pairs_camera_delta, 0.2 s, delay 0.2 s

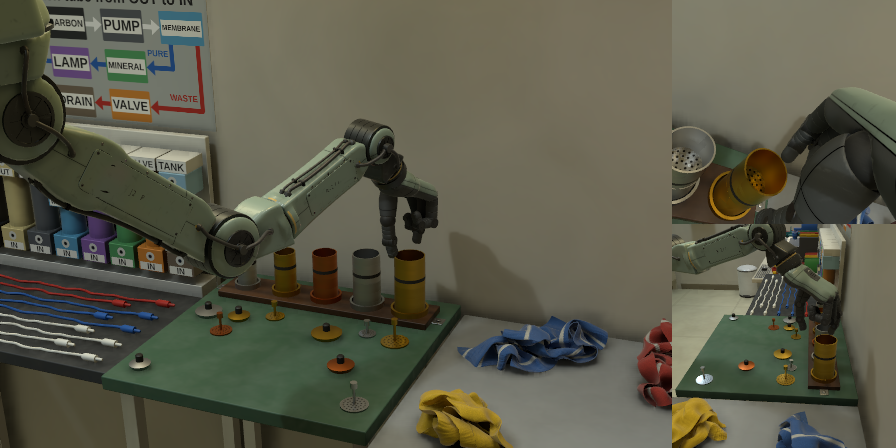R 130 33 1927, 4 93 37, 64 -30 70, 36, tips 19 18 149, 19 93 150, 8 52 89, -13 49 80. Base. Camera 895, -4 -93 -36

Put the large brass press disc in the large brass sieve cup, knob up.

position x=-23 y=+52 z=-52 rotation rx=+0.7 ry=+3.8 rz=+0.5 grip=-16 thumb thumb_x=+0 thumb_y=+10 thumb_z=+0 index index_x=+0 index_y=-12 index_z=+0 middle middle_x=+0 middle_y=+0 middle_z=+0 ring ring_x=+0 ring_y=+0 ring_z=-1 | base forward=+0 left=+0 turn_left=+0.0
